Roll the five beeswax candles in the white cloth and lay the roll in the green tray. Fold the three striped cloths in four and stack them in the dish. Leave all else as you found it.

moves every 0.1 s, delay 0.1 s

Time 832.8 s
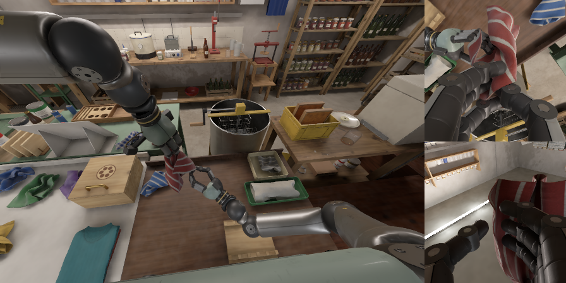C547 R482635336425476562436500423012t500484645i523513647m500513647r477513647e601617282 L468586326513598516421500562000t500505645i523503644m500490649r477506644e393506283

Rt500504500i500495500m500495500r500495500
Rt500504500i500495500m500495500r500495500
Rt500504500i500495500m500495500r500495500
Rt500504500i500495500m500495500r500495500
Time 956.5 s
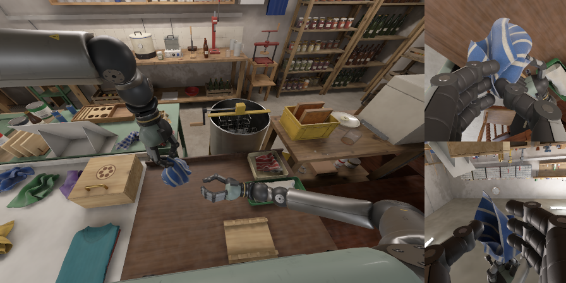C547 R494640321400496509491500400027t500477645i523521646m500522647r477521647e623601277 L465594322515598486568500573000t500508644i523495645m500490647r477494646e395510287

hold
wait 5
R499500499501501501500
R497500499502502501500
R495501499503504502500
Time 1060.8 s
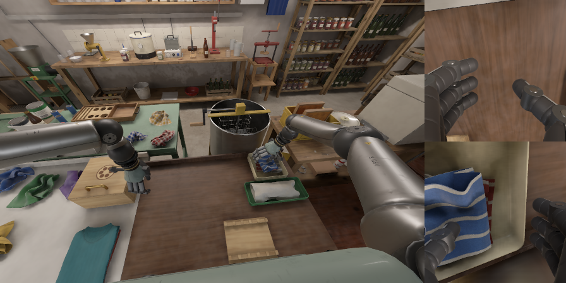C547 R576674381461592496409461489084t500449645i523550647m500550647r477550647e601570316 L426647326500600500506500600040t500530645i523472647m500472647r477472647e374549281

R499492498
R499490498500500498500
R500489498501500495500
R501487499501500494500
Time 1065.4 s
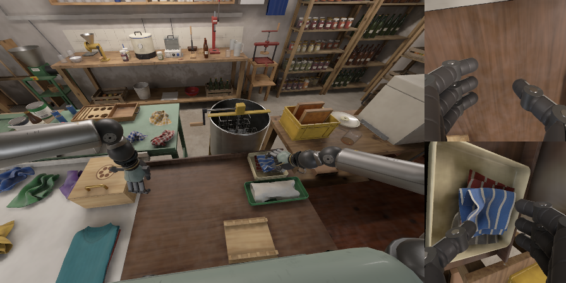C547 R586662368478579557468439572042t500470644i523530646m500530646r477530646e640565274 L426646326500600500506500600040t500530645i523472647m500472647r477472647e374549281

R501502493507514503500e501501497
R502503494507513502500
R502505494507512502500t500499500
R501508495507510502500
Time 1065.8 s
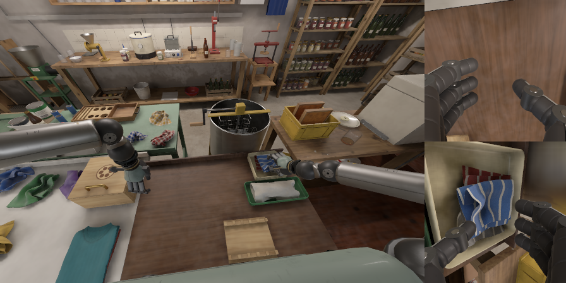C547 R587663366487572568485431570045t500468645i523531647m500530647r477530646e640566272 L426646326500600500506500600040t500530645i523472647m500472647r477472647e374549281

R501511496506508502500
R501511497504504501500
R500509499503501500500
hold
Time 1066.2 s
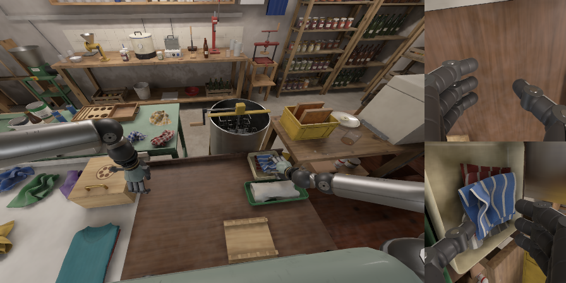C547 R587668366491567574492426567045t500468645i523531647m500530647r477530646e639570273 L426646326500600500506500600040t500530645i523472647m500472647r477472647e374549281

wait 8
R499499499
hold
hold
hold
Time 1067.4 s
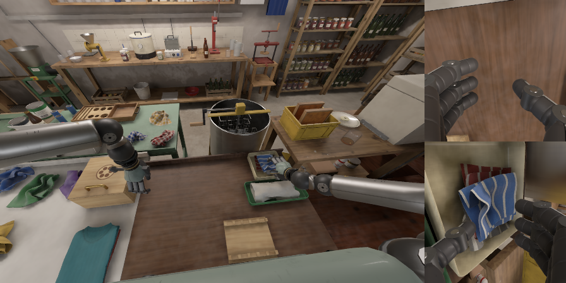C547 R587668366491567574491426566045t500468645i523531647m500530647r477530646e639570273 L426646326500600500506500600040t500530645i523472647m500472647r477472647e374549281

hold
R499500500499500500500
R499501501498500500500
R499501502497500500500
R499502502497500500500
R499503502496500499500
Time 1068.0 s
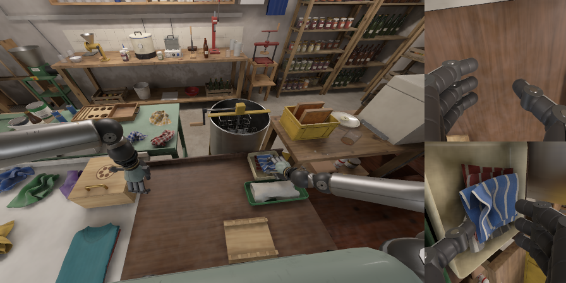C547 R587669367491569572491428569045t500468645i523531647m500530647r477530646e638570275 L426646326500600500506500600040t500530645i523472647m500472647r477472647e374549281

R499503502495500499500
R499503502495500500500
R499503503496500500500
R499502503496500500500
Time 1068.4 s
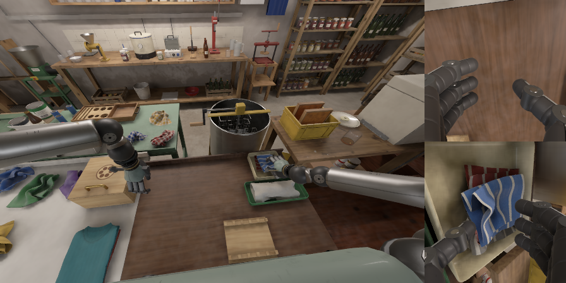C547 R587671368492574566491433574045t500468645i523531647m500530647r477530646e637570277 L426646326500600500506500600040t500530645i523472647m500472647r477472647e374549281

R499502503497500499500
R500502503498501499500
R499502504
R498501504499500500500
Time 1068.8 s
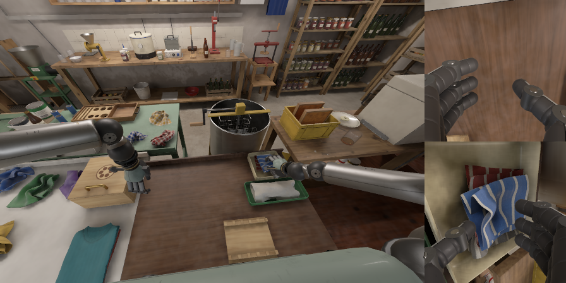C547 R587673370493577563491436576045t500468645i523531647m500530647r477530646e636571279 L426646326500600500506500600040t500530645i523472647m500472647r477472647e374549281

R499501504
R500500504
R499500504
R499500504
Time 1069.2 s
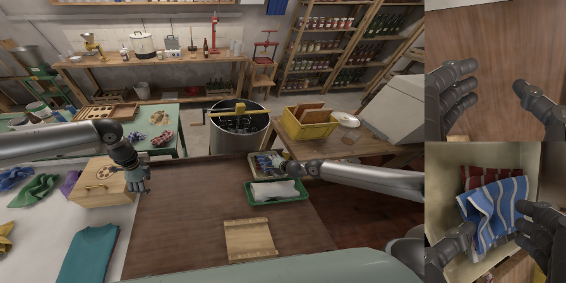C547 R586674372493577563491437577045t500468645i523531647m500530647r477530646e635572281 L426646326500600500506500600040t500530645i523472647m500472647r477472647e374549281

R499500504501500500500
R500499504
R500499502
R499499501
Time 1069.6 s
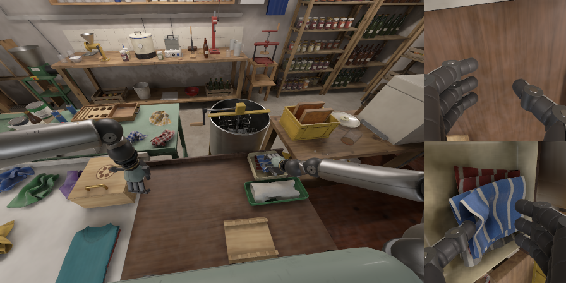C547 R586674374493577563491436576045t500468645i523531647m500530647r477530646e634572282 L426646326500600500506500600040t500530645i523472647m500472647r477472647e374549281

hold
R500499500501500500500
hold
hold
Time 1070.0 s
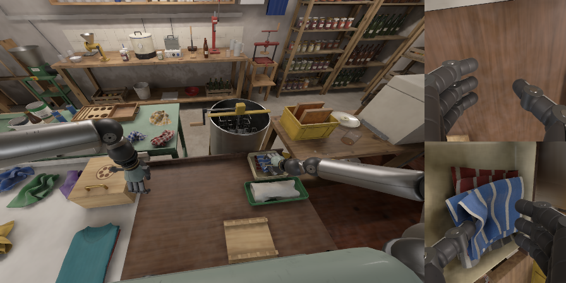C547 R586674375492577564491436576045t500468645i523531647m500530647r477530646e634573282 L426646326500600500506500600040t500530645i523472647m500472647r477472647e374549281

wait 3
R499498500
R499497500502500500500
R499496501503499501500
R499496500504499501500
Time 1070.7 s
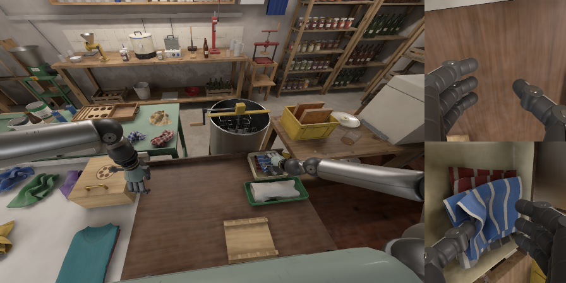C547 R586673375492575565491434575045t500468645i523531647m500530647r477530646e634573282 L426646326500600500506500600040t500530645i523472647m500472647r477472647e374549281

R499496499506500500500
R499496498507500500500
R500495499507500501500
R500495500507500501500
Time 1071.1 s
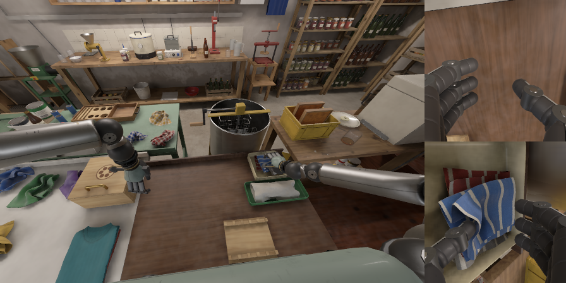C547 R586672376491569571491428569045t500468645i523531647m500530647r477530646e635573280 L426646326500600500506500600040t500530645i523472647m500472647r477472647e374549281

R500496499507500501500
R500496499507500501500
R500497500507500501500
R500497501507500500500
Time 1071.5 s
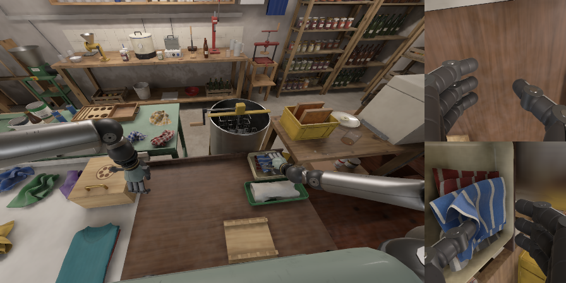C547 R586670376490562578493421561045t500468645i523531647m500530647r477530646e635575278 L426646326500600500506500600040t500530645i523472647m500472647r477472647e374549281

R500497501506500500500
R500497500506500501500
R500497500506500501500
R500498499505500501500
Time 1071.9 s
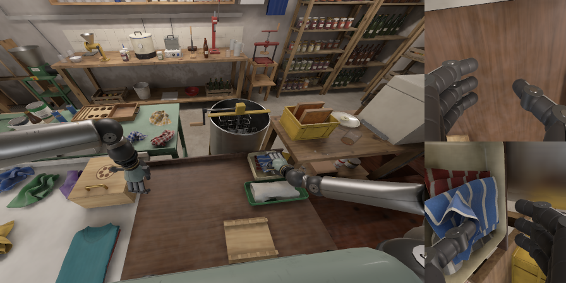C547 R586669377490554583494416554045t500468645i523531647m500530647r477530646e635577278 L426646326500600500506500600040t500530645i523472647m500472647r477472647e374549281

R500498500504500500500
hold
hold
hold
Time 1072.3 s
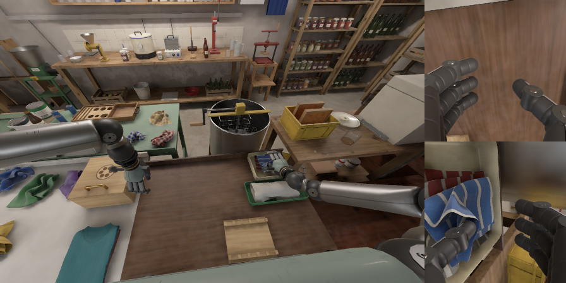C547 R586669377490550586494414550045t500468645i523531647m500530647r477530646e635578278 L426646326500600500506500600040t500530645i523472647m500472647r477472647e374549281

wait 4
R499498500
R498497501499500500500e498497506
R497497501498500500500
R497497502497500500500
R498499502496500500500
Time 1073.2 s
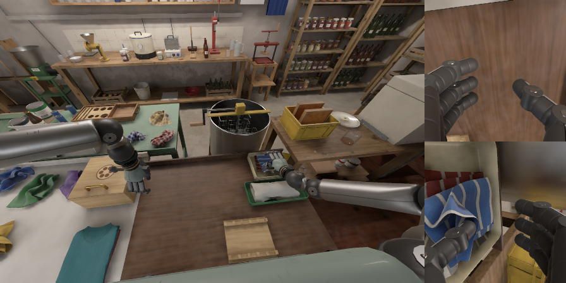C547 R586668378490552585494415552045t500468645i523531647m500530647r477530646e634577279 L426646326500600500506500600040t500530645i523472647m500472647r477472647e374549281

R498500502494500500500
R499501502492500499500
R499501502492500499500
R499502501492500499500
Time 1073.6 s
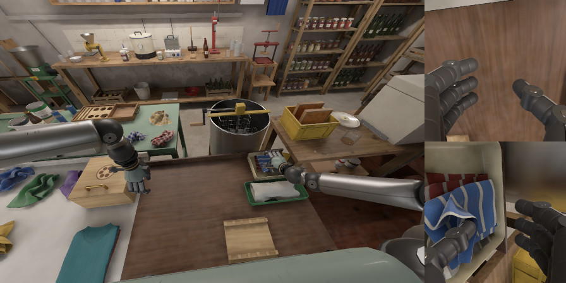C547 R585669379490560579493420560045t500468645i523531647m500530647r477530646e634575280 L426646326500600500506500600040t500530645i523472647m500472647r477472647e374549281

R499503501492500499500
R500503502492500499500
R500502502492500499500
R499502501492500499500
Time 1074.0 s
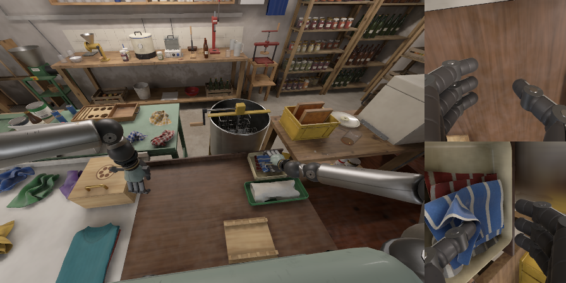C547 R585671380491569571492428569045t500468645i523531647m500530647r477530646e633573283 L426646326500600500506500600040t500530645i523472647m500472647r477472647e374549281

R499502501492500499500
R499502502491500499500
R500503501492500499500
R499502501493500499500
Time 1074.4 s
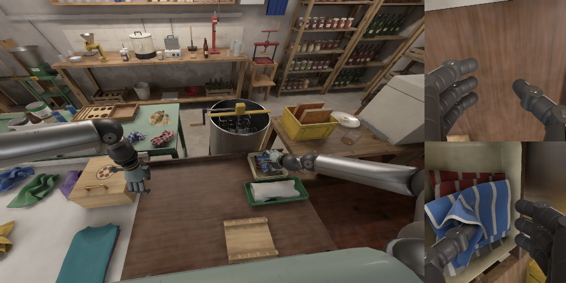C547 R585673381492578562491438578045t500468645i523531647m500530647r477530646e631573286 L426646326500600500506500600040t500530645i523472647m500472647r477472647e374549281

R500501500494500499500
R499500500496500499500
R500500500
R500499500499500500500
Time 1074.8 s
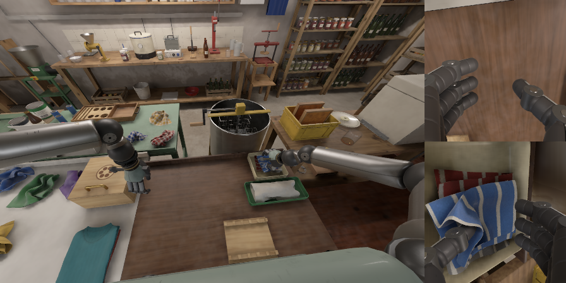C547 R585674381493583556490444582045t500468645i523531647m500530647r477530646e630573289 L426646326500600500506500600040t500530645i523472647m500472647r477472647e374549281

R500499499
R499499499
hold
hold
hold
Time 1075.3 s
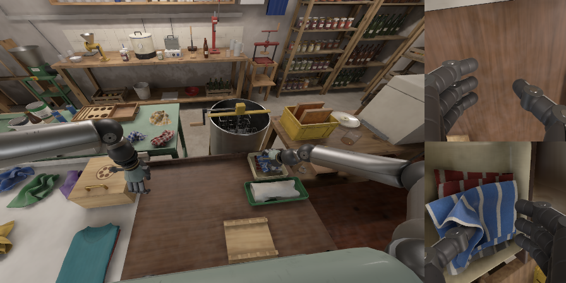C547 R585674381493583555490444582045t500468645i523531647m500530647r477530646e630573289 L426646326500600500506500600040t500530645i523472647m500472647r477472647e374549281

R500499499501500500500
R500498498502500500500
R500497498504500500500
R500497498505500501500
R500496498506500501500
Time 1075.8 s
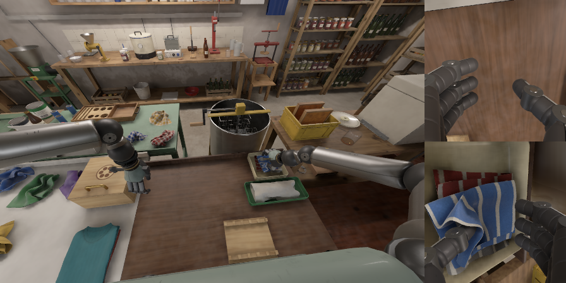C547 R585673381493581559490441580045t500468645i523531647m500530647r477530646e631573287 L426646326500600500506500600040t500530645i523472647m500472647r477472647e374549281

R500496497508500501500
R500496496509500501500
R500495497509500501500
R500495497508500501500
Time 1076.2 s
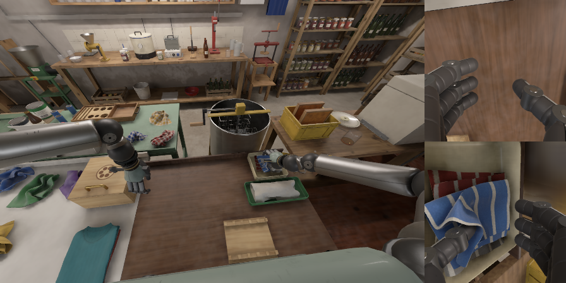C547 R585672380491573567492432573045t500468645i523531647m500530647r477530646e633574283 L426646326500600500506500600040t500530645i523472647m500472647r477472647e374549281

R500495498508500501500
R499496498509500501500
R500496497509500500500
R500496498508500500500
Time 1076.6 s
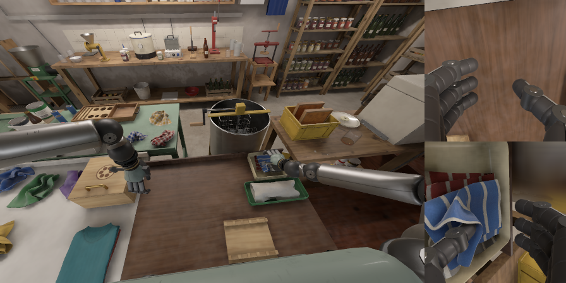C547 R585670380491564576493423564045t500468645i523531647m500530647r477530646e634575280 L426646326500600500506500600040t500530645i523472647m500472647r477472647e374549281

R500496500508500501500e498504501
R500496502508500501500
R500496503507500501500
R499499502504500501500
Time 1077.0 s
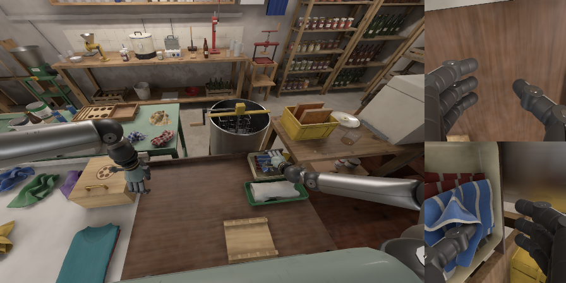C547 R585668381490555583494416554045t500468645i523531647m500530647r477530646e634577280 L426647326500600500506500600040t500530645i523472647m500472647r477472647e374549281

R499500502501500500500
R499501503497500499500
R500502503494500499500
R500503501493500499500
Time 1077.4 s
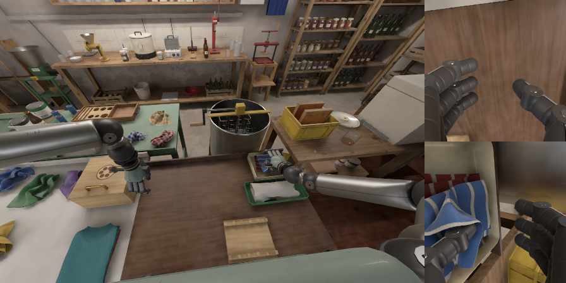C547 R585669383490556583493417555045t500468645i523531647m500530647r477530646e633577281 L426647326500600500506500600040t500530645i523472647m500472647r477472647e374549281

R500503501492500499500
R500503502492500499500
R499503501493500499500
R499503501493500499500
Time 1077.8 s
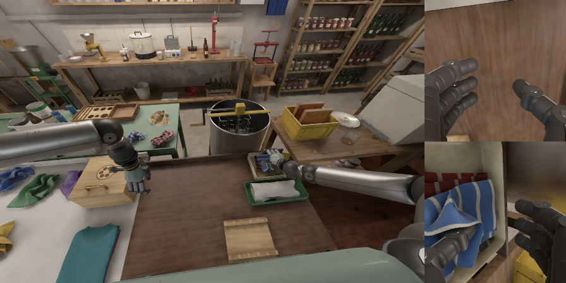C547 R585671383491565576492424564045t500468645i523531647m500530647r477530646e632576283 L426647326500600500506500600040t500530645i523472647m500472647r477472647e374549281

R500503502492500499500
R500502502492500499500
R499502501493500499500
R499502500495500500500
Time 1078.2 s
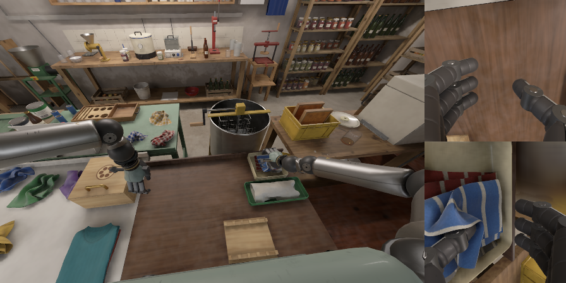C547 R585673384492573568491432573045t500468645i523531647m500530647r477530646e631575286 L426647326500600500506500600040t500530645i523472647m500472647r477472647e374549281

R500501500496500500500
hold
hold
hold
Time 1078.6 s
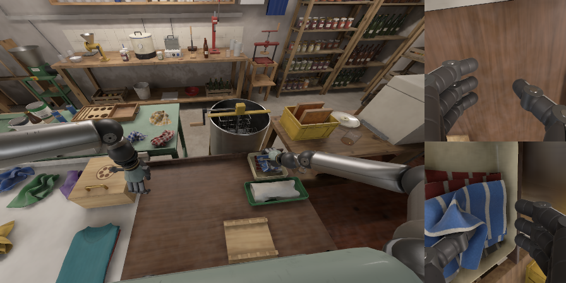C547 R585674384492576564491435576045t500468645i523531647m500530647r477530646e630575287 L426647326500600500506500600040t500530645i523472647m500472647r477472647e374549281

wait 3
R500499499498500499500
R500499498496501499500t500504500i500498500m500498500r500499500
R499500498496501500500t500501500
R500501498496500500500t500504500i500495500m500495500r500496500
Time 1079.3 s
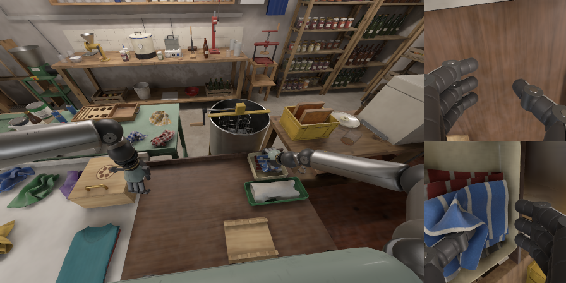C547 R585674384493579561491439578044t500469645i523530647m500530647r477530646e629575289 L426647326500600500506500600040t500530645i523472647m500472647r477472647e374549281

R500501498496500499500t500505500i500495500m500495500r500495500
R500500498497500499500i500495500m500495500
R500501497497500500500t500505500i500495500m500495500r500496500
R500501497496500500500t500505500i500495500m500495500r500496500e496497507
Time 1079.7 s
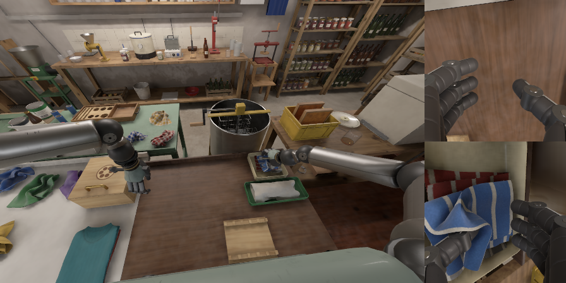C547 R585675383494582557490443582034t500473645i523525647m500525647r477526646e629574290 L426647326500600500506500600040t500530645i523472647m500472647r477472647e374549281

R500501498496500499500t500505500i500495500m500495500r500496500
R500500498496500499500t500505500i500495500m500495500r500496500
R500501497496500499500t500505500i500495500m500495500r500496500
R500500498497500500500t500505500i500495500m500495500r500496500
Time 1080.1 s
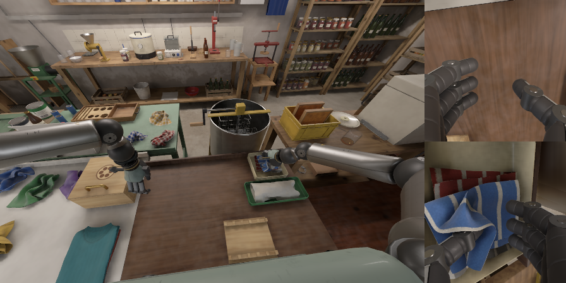C547 R585676382494586551490448585023t500478645i523520647m500519647r477521646e627573292 L426647326500600500506500600040t500530645i523472647m500472647r477472647e374549281

R500500498498500500500t500504500r500496500
Rr500496500
Rr500499500
Rt500505498i500497499m500497499r500498499
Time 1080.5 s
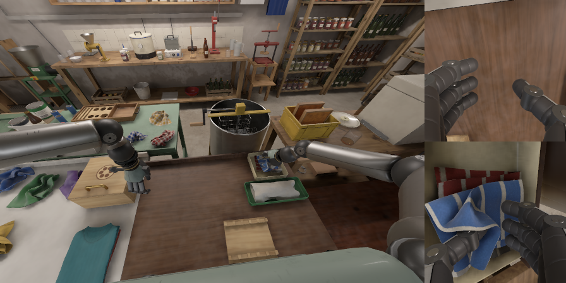C547 R585677382494587549490450586013t500484644i523515646m500514646r477516646e627573293 L426646326500600500506500600040t500530645i523472647m500472647r477472647e374549281

Rt500502500i500498500m500498500r500498500
Rt500504500i500495500m500495500r500496500
R499499498r500497501
Rt500503500i500495500m500495500r500496500
R500500498t500504500i500495500m500495500r500496500
R500500498i500495500m500495500r500495500
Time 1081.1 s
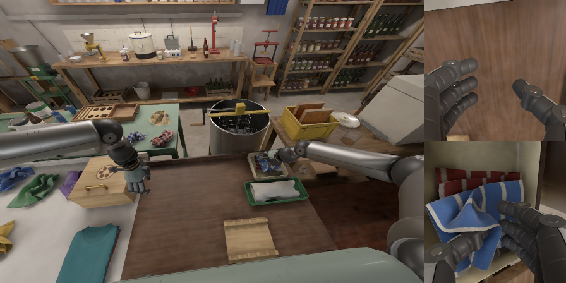C547 R585677382494587549490450586005t500487644i523510647m500510647r477513646e627573293 L426646326500600500506500600040t500530645i523472647m500472647r477472647e374549281

R500500498t500504500i500495500m500495500r500496500
R500499498t500504500i500495500m500495500r500496500
R500499498t500504500i500495500m500494499r500495500
Rt500505500i500495500m500493499r500495500
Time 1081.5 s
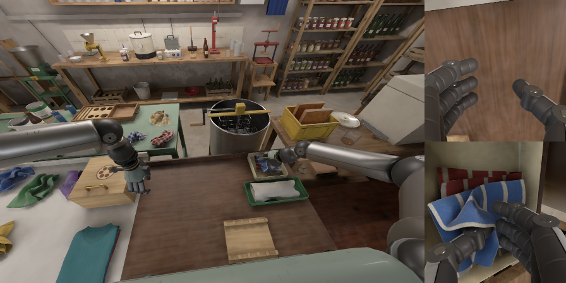C547 R586677381494587549490450586000t500489645i523505647m500507648r477508646e627573292 L426647326500600500506500600040t500530645i523472647m500472647r477472647e374549281

Rt500504500m500496499r500495500
Rt500501499m500497498r500495500
Rt500505498m500494498r500499500
Rt500510495i500496498m500491496r500497498
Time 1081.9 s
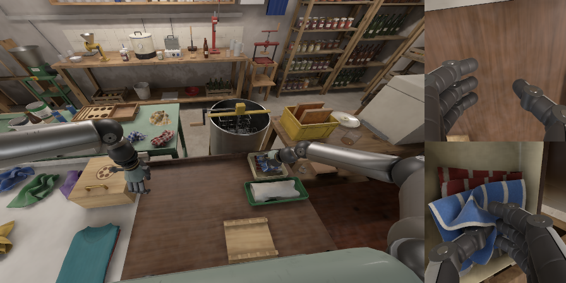C547 R585677381494587549490450586000t500489646i523501647m500507648r477503647e627574292 L426647326500600500506500600040t500530645i523472647m500472647r477472647e374549281

Rt500515493i500494497m500489495r500496497
Rt500516493i500494497m500488495r500495497
hold
hold
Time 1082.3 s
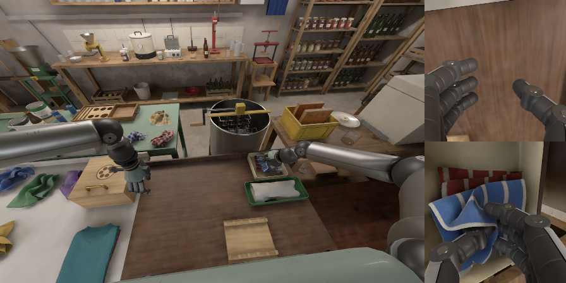C547 R585677381494587549490450586000t500492645i523495644m500508648r477499644e627574292 L426647326500600500506500600040t500530645i523472647m500472647r477472647e374549281

hold
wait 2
R499498498502500500500
R499498497503500500500
R500497496505500501500
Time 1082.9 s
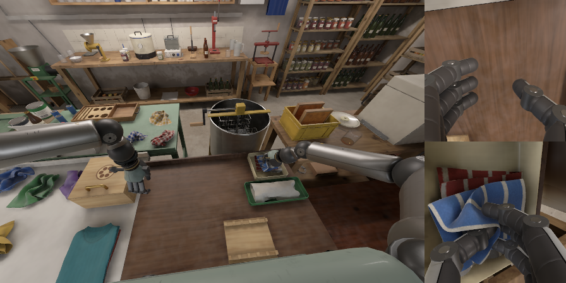C547 R585677381494586551490449585000t500493645i523495644m500509649r477498644e628574291 L426647326500600500506500600040t500530645i523472647m500472647r477472647e374549281

R500496497507500501500
R500496496509500501500
R500495496510500501500
R499494496511500501500
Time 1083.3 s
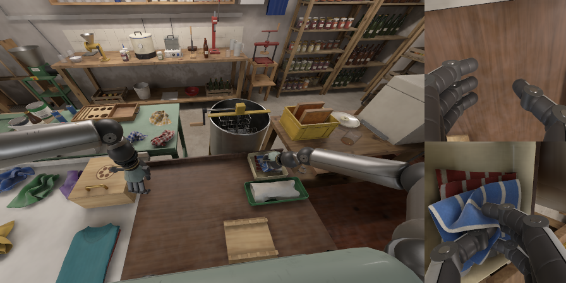C547 R585675380493580560491440579000t500493645i523495644m500509649r477498644e631574286 L426646326500600500506500600040t500530645i523472647m500472647r477472647e374549281

R499494496511500501500
R499495495510499501500
R499495496511499501500
R499495496511500502500
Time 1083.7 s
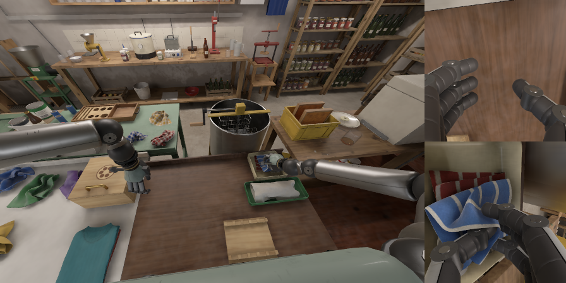C547 R585673379492569572491428569000t500493645i523495644m500509649r477498644e633575282 L426646326500600500506500600040t500530645i523472647m500472647r477472647e374549281

R498494495511500502500
R498494496510500501500
R498495496510500501500
R498495496511500501500
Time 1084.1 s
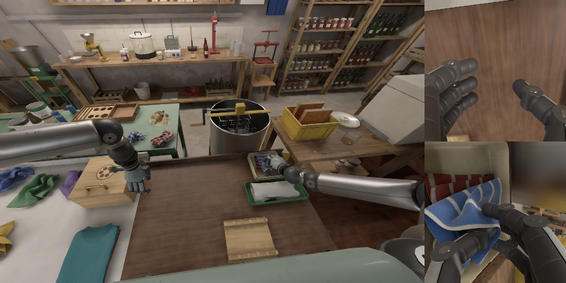C547 R585671378490557581493418557000t500493645i523495644m500509649r477498644e634578279 L426646326500600500506500600040t500530645i523472647m500472647r477472647e374549281

R498495496511500501500
R497494496511500501500e495510503
R497494496511500501500
R497494496511500501500
